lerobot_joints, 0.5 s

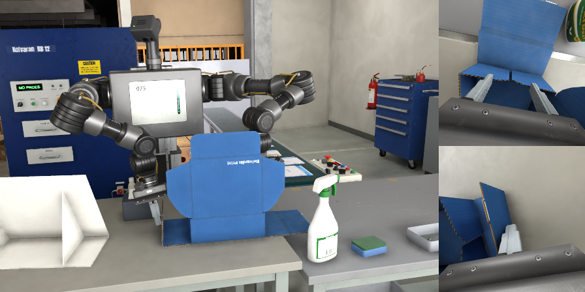R joints 90 8 -122 119 -57 -34 25, 425 -60 87, 29 16 -95, -13 -97 -20, 0. L joints 94 40 -115 113 -69 -5 64, 464 281 130, 1 0 -100, 99 -13 1, 78. Torso joints 705. Base. Camera 1646 -158 626, -94 25 -23, 26 97 -3
{"right_j1.pos": 89.9, "right_j2.pos": 7.9, "right_j3.pos": -121.7, "right_j4.pos": 119.4, "right_j5.pos": -57.4, "right_j6.pos": -33.6, "right_j7.pos": 24.9, "right_grip.pos": 0, "left_j1.pos": 94.4, "left_j2.pos": 39.9, "left_j3.pos": -114.5, "left_j4.pos": 112.6, "left_j5.pos": -68.5, "left_j6.pos": -5.2, "left_j7.pos": 63.6, "left_grip.pos": 71, "t1.pos": 704.7, "forward.pos": 0.0, "left.pos": 0.0, "turn_left.pos": 0.0}

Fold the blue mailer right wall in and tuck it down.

{"right_j1.pos": 96.1, "right_j2.pos": -3.5, "right_j3.pos": -118.5, "right_j4.pos": 114.0, "right_j5.pos": -67.6, "right_j6.pos": -19.4, "right_j7.pos": 33.6, "right_grip.pos": 0, "left_j1.pos": 93.5, "left_j2.pos": 39.8, "left_j3.pos": -114.9, "left_j4.pos": 111.6, "left_j5.pos": -67.9, "left_j6.pos": -5.3, "left_j7.pos": 62.5, "left_grip.pos": 72, "t1.pos": 703.9, "forward.pos": 0.0, "left.pos": 0.0, "turn_left.pos": 0.0}
